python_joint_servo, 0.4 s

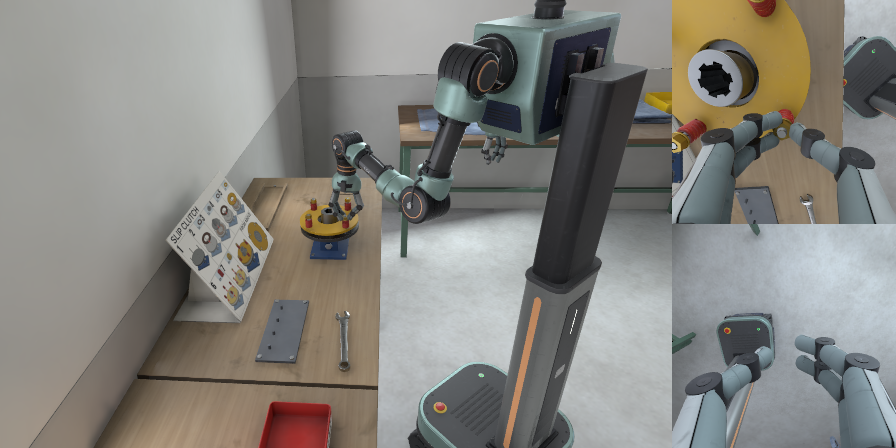R joints -8 28 121 29 -109 105, 362 -322 1040, 0 0 -100, 0 -100 0, 22, tips 0 -20 145, 12 19 146, -12 19 147. L joints 5 9 103 7 -105 37, 447 289 998, 4 4 -100, -81 -58 -6, 7, tips 0 13 144, 12 -10 146, -12 -12 146. Torso joints 931. Base. Camera -561 1053 1699, 70 -51 -50, -60 -80 -4
right.servo_j([-0.140, 0.481, 2.112, 0.511, -1.908, 1.824])
right.gripper.move(0.022)
right.move_thumb(0.000, -0.020, 0.145)
right.move_index(0.012, 0.019, 0.146)
right.move_middle(-0.012, 0.019, 0.147)
left.servo_j([0.079, 0.156, 1.797, 0.122, -1.830, 0.647])
left.gripper.move(0.007)
left.move_thumb(0.000, 0.013, 0.144)
left.move_index(0.012, -0.010, 0.146)
left.move_middle(-0.012, -0.012, 0.146)
torso.move(0.931)
base.move(0.000, 0.000, 0.000)

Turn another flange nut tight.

right.move_index(0.012, 0.018, 0.146)
left.servo_j([0.069, 0.212, 1.796, 0.233, -1.812, -0.297])
left.gripper.move(0.000)
left.move_thumb(0.000, -0.002, 0.137)
left.move_index(0.012, 0.004, 0.140)
left.move_middle(-0.012, 0.000, 0.141)
